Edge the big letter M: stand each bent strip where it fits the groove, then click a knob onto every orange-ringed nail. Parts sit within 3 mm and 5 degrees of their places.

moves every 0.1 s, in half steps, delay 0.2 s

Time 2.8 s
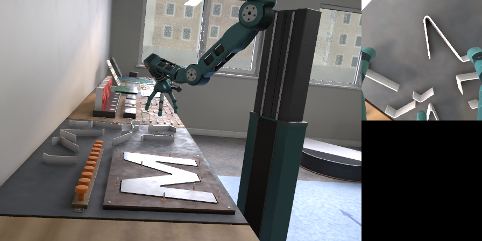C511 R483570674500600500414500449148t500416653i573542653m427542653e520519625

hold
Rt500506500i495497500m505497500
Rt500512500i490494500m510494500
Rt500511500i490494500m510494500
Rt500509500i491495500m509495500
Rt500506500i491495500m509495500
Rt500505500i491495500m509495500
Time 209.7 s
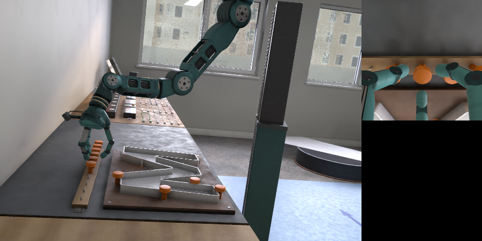C511 R436589531500600500538500593045t500470652i527516652m473516652e501525577

R500506500t500505500i496498500m503498500
Rt500505500i496498500m504498500
Rt500505500
Rt500505500i496498500m504498500
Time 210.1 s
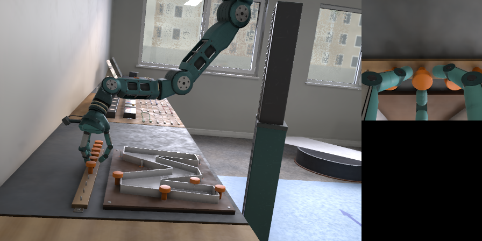C511 R436592531500600500538500593036t500475652i524514652m477513652e501525577

Rt500505500i496498500m504498500
Rt500501500i500500501m500500501
Rt500515492i482489490m518489490
Rt500529481i465480473m535480473
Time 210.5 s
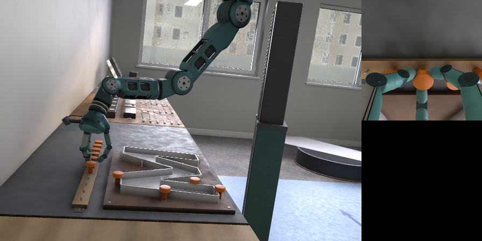C511 R436592531500600500538500593028t500480653i521512653m480512653e501525577

Rt500538472i456475458m544475458
R500500500t500536474
Ri457475460
Rt500534475
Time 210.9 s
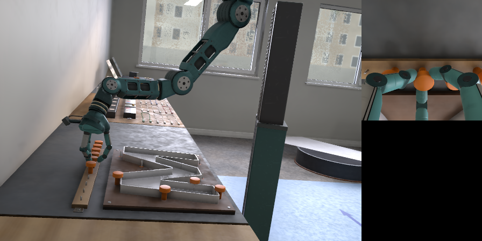C511 R436592531500600500538500593023t500483651i519511651m481511651e501525577

hold
R500498500
R500490500
R500478502
R502460502
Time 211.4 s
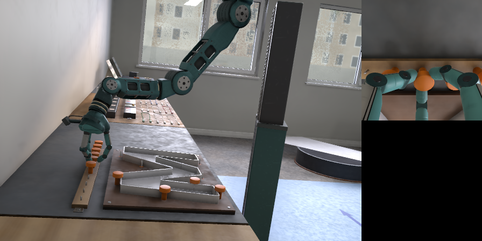C511 R436592531500600500538500593023t500484650i519511651m481511651e501525577

R500448500
R500456500
R500470500
R500486500500500500500
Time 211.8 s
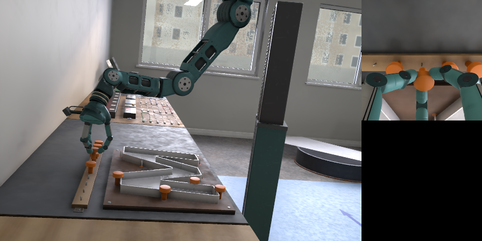C511 R436583531500600500538500593023t500484650i519511651m481511651e502525577

hold
hold
R512500503
R531500506
